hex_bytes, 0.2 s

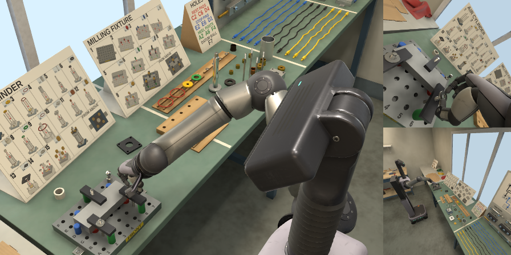R -165 883 791, 2 100 4, -73 -2 68, 8, tips 14 24 91, 15 52 92, 5 36 55, -9 35 49. Base. Camera 1819, 0 65 76, 100 1 0

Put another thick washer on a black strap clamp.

80280082A800800800FFF800800800800800800800800800800800800800800800
